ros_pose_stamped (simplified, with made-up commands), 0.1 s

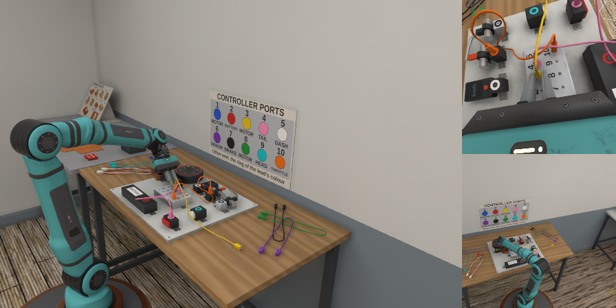R 454 -83 78, -11 -68 -72, -99 16 0, 12. Base. Camera -463 -1189 725, 72 61 -33, 66 -75 3
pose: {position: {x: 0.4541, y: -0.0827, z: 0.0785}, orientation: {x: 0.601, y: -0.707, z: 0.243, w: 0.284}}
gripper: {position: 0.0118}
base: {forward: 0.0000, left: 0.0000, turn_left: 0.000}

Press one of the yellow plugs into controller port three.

pose: {position: {x: 0.4541, y: -0.0827, z: 0.0748}, orientation: {x: 0.602, y: -0.708, z: 0.240, w: 0.282}}
gripper: {position: 0.0000}
base: {forward: -0.0001, left: 0.0000, turn_left: 0.000}
